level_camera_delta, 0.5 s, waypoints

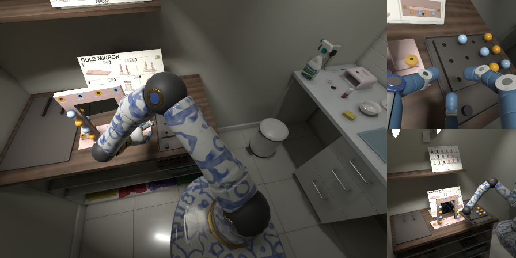R -208 631 447, 34 55 76, 88 10 -46, 38, tips 0 -27 147, 23 13 146, -23 14 147. Base. Head -10 55. Camera 755, 0 82 57, 100 0 0

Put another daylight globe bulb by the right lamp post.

R556520541479551544500t500500500i500500500m500500500 B500500500 E500500
